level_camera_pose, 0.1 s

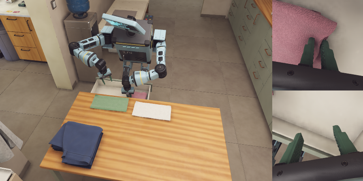R -263 1209 1377, 19 98 5, -91 19 -37, 59. L -64 1333 1285, 13 99 -3, -98 13 17, 14. Base. Camera 2033, 0 69 72, 100 0 0
R434802594519598505409519463059 L484833571513599497402513517014 B500500500

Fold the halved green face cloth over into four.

L485834571513599497402514517007
